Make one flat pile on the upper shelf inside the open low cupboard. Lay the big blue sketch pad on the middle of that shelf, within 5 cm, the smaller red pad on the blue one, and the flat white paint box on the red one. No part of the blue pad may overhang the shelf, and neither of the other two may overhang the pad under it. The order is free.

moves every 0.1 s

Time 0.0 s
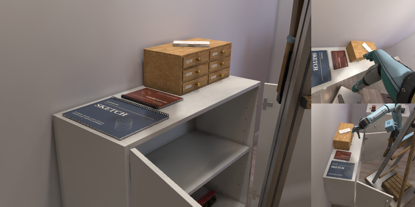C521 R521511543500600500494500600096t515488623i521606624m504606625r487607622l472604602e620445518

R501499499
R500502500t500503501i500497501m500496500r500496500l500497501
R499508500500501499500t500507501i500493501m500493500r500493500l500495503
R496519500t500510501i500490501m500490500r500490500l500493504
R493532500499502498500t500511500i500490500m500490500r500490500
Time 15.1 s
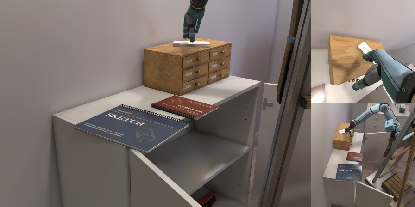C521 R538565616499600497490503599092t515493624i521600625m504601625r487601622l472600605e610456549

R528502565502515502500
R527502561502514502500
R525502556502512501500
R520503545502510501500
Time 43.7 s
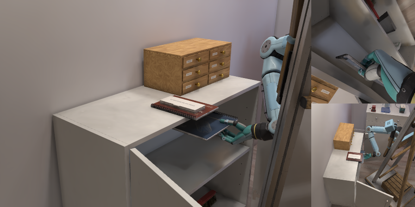C521 R568646571421466551475594524005t516539623i522559625m505559625r488556622l473556609e627579609

R500516500e499521502
R500522500e499526502
R500527500e499531501
R500527500e498531502
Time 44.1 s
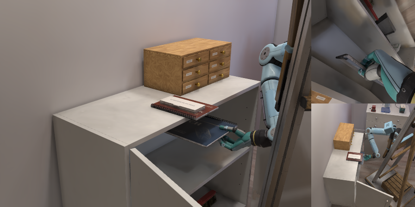C521 R568654571421466551475594524005t516539623i522559625m505559625r488556622l473556609e627586609

R500527499e499532502
R500523499e502531503
R500523499e506532504
R500522500e509532505
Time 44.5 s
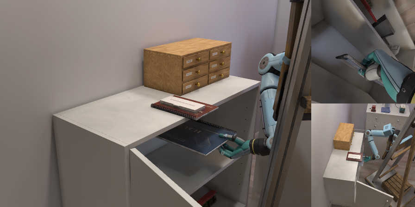C521 R568662571421466551475594524005t516539623i522559625m505559625r488556622l473556609e628596610

R500522500e510533505
R500522500t505533483i498478490e510534505
R500524499e511536505
R500524500e512537504
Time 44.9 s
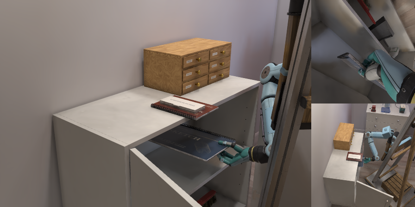C521 R568670571421466551476594524005t515539623i517559625m504558624r488555621l473556609e631608612

R500524499i502479491e511536504
R500523499e511536504
R500525499e512537503
R500523500e511535503
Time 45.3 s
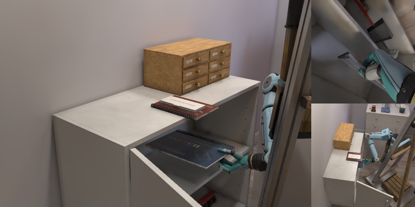C521 R568679571421466551475594524005t515539623i517559625m504558624r488555621l473556609e635619613

R500523500e510534503
R500522500e510534503
R500524499e511536502
R500523499e508534502
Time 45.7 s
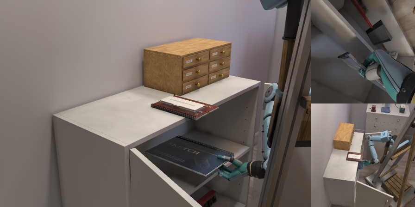C521 R568687571421466551475594524005t515539623i517559625m504558624r488555621l473556609e639631614

R500522499e505532502
R500522499t504533483r501497499e504532502
R500523500e506533502
R500524500e507534502
